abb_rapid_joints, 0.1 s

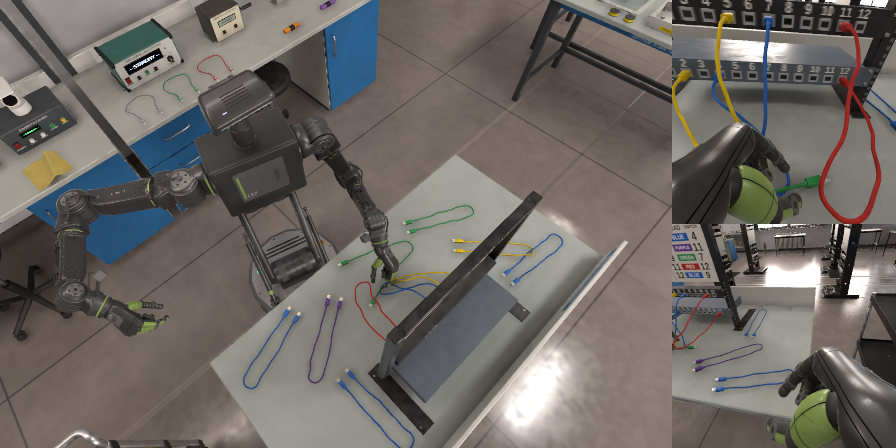R joints 85 108 -83 103 138 -65 -11, 330 -421 287, -12 63 -77, 98 18 0, 14, tips 15 26 124, 15 67 125, 6 44 74, -10 40 66, -22 39 60. L joints -6 20 2 118 23 -58 52, 464 226 56, 32 -56 -76, -87 -50 0, 14, tips 15 -26 124, 16 -67 126, 6 -43 74, -10 -41 66, -22 -40 59. Torso joints 450. Base. Camera 859 -54 1322, -47 17 -87, 44 90 -6
T_ROB_R: MoveAbsJ [84.5,107.9,-82.5,102.9,137.9,-64.8,-11.5], vmax, fine, tool0;
T_ROB_R: g_MoveTo 14.0;
T_ROB_R: Set_thumb [14.8,26.4,124.0];
T_ROB_R: Set_index [15.3,67.1,124.9];
T_ROB_R: Set_middle [6.2,43.9,74.1];
T_ROB_R: Set_ring [-10.0,40.2,65.9];
T_ROB_R: Set_little [-21.5,38.8,59.9];
T_ROB_L: MoveAbsJ [-6.4,19.6,1.7,118.3,23.3,-58.3,51.9], vmax, fine, tool0;
T_ROB_L: g_MoveTo 13.9;
T_ROB_L: Set_thumb [15.0,-26.5,124.4];
T_ROB_L: Set_index [15.5,-67.2,125.6];
T_ROB_L: Set_middle [5.9,-43.5,74.2];
T_ROB_L: Set_ring [-9.6,-40.7,66.3];
T_ROB_L: Set_little [-21.7,-39.5,59.3];
Set_torso [450.2];
Set_base [0.0,0.0,0.0];

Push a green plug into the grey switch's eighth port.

T_ROB_R: g_MoveTo 14.3;
T_ROB_R: Set_thumb [14.9,26.8,124.0];
T_ROB_R: Set_index [14.7,67.2,124.8];
T_ROB_R: Set_middle [6.2,43.7,73.5];
T_ROB_R: Set_ring [-10.1,40.2,65.7];
T_ROB_R: Set_little [-21.3,38.8,60.0];
T_ROB_L: MoveAbsJ [-6.5,18.7,0.8,115.1,22.6,-55.0,50.8], vmax, fine, tool0;
T_ROB_L: Set_thumb [15.2,-26.5,124.4];
T_ROB_L: Set_index [15.3,-67.5,125.6];
T_ROB_L: Set_middle [5.7,-43.4,74.2];
T_ROB_L: Set_ring [-9.7,-40.7,65.9];
T_ROB_L: Set_little [-21.5,-39.6,59.1];
Set_base [0.0,0.2,0.0];
